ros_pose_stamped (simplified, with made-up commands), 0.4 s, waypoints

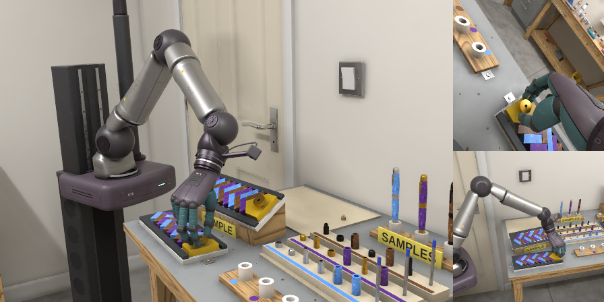R 585 -188 906, 0 1 -100, 10 -99 -1, 28, tips 15 24 124, 24 66 126, 6 67 125, -10 40 64, -21 39 58. Base. Camera 1246 -856 1295, -64 74 -22, 76 65 -4
pose: {position: {x: 0.5847, y: -0.1884, z: 0.9060}, orientation: {x: -0.999, y: -0.051, z: 0.002, w: 0.003}}
gripper: {position: 0.0280}
thumb: {thumb_x: 0.0145, thumb_y: 0.0238, thumb_z: 0.1241}
index: {index_x: 0.0236, index_y: 0.0664, index_z: 0.1256}
middle: {middle_x: 0.0062, middle_y: 0.0672, middle_z: 0.1254}
ring: {ring_x: -0.0096, ring_y: 0.0397, ring_z: 0.0641}
little: {little_x: -0.0211, little_y: 0.0390, little_z: 0.0583}
base: {forward: 0.0000, left: 0.0000, turn_left: 0.000}

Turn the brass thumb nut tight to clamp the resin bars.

pose: {position: {x: 0.5845, y: -0.1876, z: 0.9055}, orientation: {x: -0.967, y: -0.253, z: 0.000, w: 0.000}}
gripper: {position: 0.0058}
thumb: {thumb_x: 0.0172, thumb_y: 0.0486, thumb_z: 0.1173}
index: {index_x: 0.0221, index_y: 0.0538, index_z: 0.1220}
middle: {middle_x: 0.0057, middle_y: 0.0546, middle_z: 0.1208}
ring: {ring_x: -0.0096, ring_y: 0.0404, ring_z: 0.0633}
little: {little_x: -0.0209, little_y: 0.0392, little_z: 0.0577}
base: {forward: 0.0000, left: 0.0001, turn_left: 0.001}
